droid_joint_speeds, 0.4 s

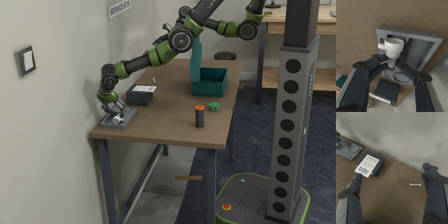R joints -9 10 97 48 -90 43, 612 -11 1045, 64 38 -67, 66 -72 21, 126, tips 0 -75 146, 12 74 147, -12 74 147. L joints 27 34 37 27 -52 161, 602 404 849, -16 -38 -91, 94 21 -26, 11, tips 0 14 145, 12 -14 147, -12 -14 147. Torso joints 769. Base. Camera -398 1660 1596, 46 -78 -43, -87 -48 -4

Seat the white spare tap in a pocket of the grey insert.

[0.00, 0.00, 0.00, 0.00, 0.00, 0.00, 0.00, 0.000, 0.000, 0.000, 0.000, 0.000, 0.000, 0.000, 0.000, 0.000, 0.01, 0.05, -0.12, 0.03, 0.06, -0.06, 1.00, 0.000, 0.034, 0.012, 0.000, -0.034, 0.012, 0.000, -0.032, 0.012, 0.000, 0.000, 0.000, 0.000]
